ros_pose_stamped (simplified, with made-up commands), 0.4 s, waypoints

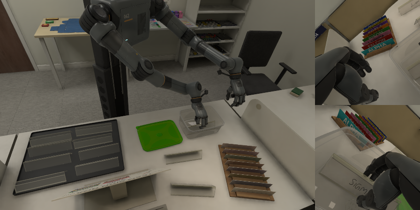R 604 33 42, 9 -5 -99, 78 -61 10, 43, tips 16 17 123, 26 77 125, 6 77 124, -13 40 67. L 706 192 169, 1 0 -100, -79 61 0, 41, tips 17 -18 124, 26 -75 125, 6 -76 125, -15 -76 121. Base. Camera 738 -714 814, -38 63 -68, 82 57 7
right_pose: {position: {x: 0.6040, y: 0.0334, z: 0.0423}, orientation: {x: 0.897, y: 0.439, z: 0.028, w: 0.043}}
right_gripper: {position: 0.0434}
right_thumb: {thumb_x: 0.0165, thumb_y: 0.0170, thumb_z: 0.1234}
right_index: {index_x: 0.0263, index_y: 0.0768, index_z: 0.1247}
right_middle: {middle_x: 0.0056, middle_y: 0.0771, middle_z: 0.1244}
right_ring: {ring_x: -0.0131, ring_y: 0.0403, ring_z: 0.0670}
left_pose: {position: {x: 0.7055, y: 0.1920, z: 0.1693}, orientation: {x: -0.442, y: 0.897, z: -0.001, w: 0.004}}
left_gripper: {position: 0.0409}
left_thumb: {thumb_x: 0.0171, thumb_y: -0.0181, thumb_z: 0.1239}
left_index: {index_x: 0.0261, index_y: -0.0754, index_z: 0.1247}
left_middle: {middle_x: 0.0056, middle_y: -0.0756, middle_z: 0.1246}
left_ring: {ring_x: -0.0152, ring_y: -0.0763, ring_z: 0.1211}
base: {forward: 0.0000, left: 0.0000, turn_left: 0.000}

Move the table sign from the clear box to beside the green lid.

right_pose: {position: {x: 0.5830, y: 0.0486, z: 0.0498}, orientation: {x: 0.895, y: 0.440, z: -0.024, w: -0.061}}
right_gripper: {position: 0.0435}
right_thumb: {thumb_x: 0.0165, thumb_y: 0.0168, thumb_z: 0.1235}
right_index: {index_x: 0.0262, index_y: 0.0767, index_z: 0.1247}
right_ring: {ring_x: -0.0131, ring_y: 0.0403, ring_z: 0.0671}
left_pose: {position: {x: 0.7055, y: 0.1922, z: 0.1694}, orientation: {x: -0.442, y: 0.897, z: -0.001, w: 0.004}}
left_gripper: {position: 0.0406}
left_thumb: {thumb_x: 0.0171, thumb_y: -0.0179, thumb_z: 0.1239}
left_index: {index_x: 0.0261, index_y: -0.0753, index_z: 0.1248}
left_middle: {middle_x: 0.0056, middle_y: -0.0751, middle_z: 0.1242}
left_ring: {ring_x: -0.0154, ring_y: -0.0762, ring_z: 0.1211}
